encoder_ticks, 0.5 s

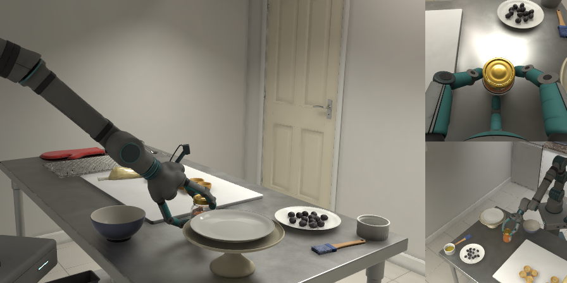R joints -40 -9 23 119 4 -1 116, 518 335 81, 57 49 -66, 31 -87 -38, 72, tips 0 -37 178, 39 26 182, -46 26 179. Camera 735 -858 507, -14 97 -19, 99 15 1
1587,1941,2313,3401,2096,2031,3367,72,0,-37,178,39,26,182,-46,26,179

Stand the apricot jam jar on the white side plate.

1589,1927,2304,3397,2095,2061,3370,56,0,-26,174,30,17,179,-46,27,179
